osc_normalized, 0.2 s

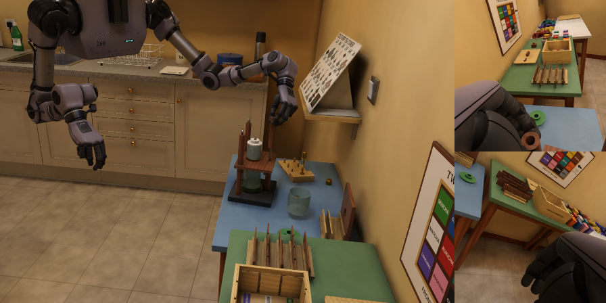R 346 -285 251, 2 -5 -100, 100 2 2, 24, tips 15 27 125, 22 66 125, 5 66 125, -11 40 66, -27 38 60. L 602 310 323, -19 -38 -90, -90 43 1, 13, tips 16 -32 124, 21 -59 125, 5 -61 125, -12 -43 55, -28 -40 51. Base. Camera 1351 -854 792, -58 70 -40, 75 65 5

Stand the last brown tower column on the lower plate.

[0.000, 0.000, 0.000, 0.000, 0.000, 0.000, 0.51, 0.000, 0.000, 0.000, 0.000, 0.000, 0.000, 0.000, 0.000, 0.000, 0.000, 0.000, 0.000, 0.000, 0.000, 0.000, 0.001, -0.001, -0.188, 0.000, 0.000, 0.000, 1.00, 0.000, 0.000, 0.000, 0.000, 0.000, 0.000, 0.000, 0.000, 0.000, 0.000, 0.000, 0.000, 0.000, 0.000, 0.000, 0.000, 0.000, 0.000]
